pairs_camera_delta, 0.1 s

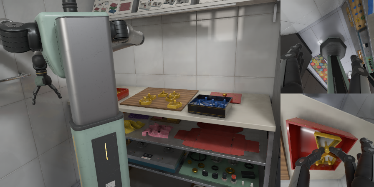R -288 -41 1654, -2 89 45, -99 -7 9, 10, tips 0 -16 145, 23 89 139, 0 12 147, -23 89 139. L -569 31 1256, 7 96 27, 86 -19 46, 126, tips 0 76 145, 23 -74 147, 0 -74 147, -23 -74 147. Base. Camera 495, -7 -96 -27

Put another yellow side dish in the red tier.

R: position x=+0 y=+19 z=+2 rotation rx=+0.1 ry=-0.1 rz=+0.1 grip=-10 thumb thumb_x=+0 thumb_y=+5 thumb_z=-1 index index_x=+0 index_y=+0 index_z=+0 middle middle_x=+0 middle_y=-7 middle_z=-2 ring ring_x=+0 ring_y=+0 ring_z=+0 | L: position x=+0 y=+0 z=+0 | base forward=+0 left=+0 turn_left=+0.0
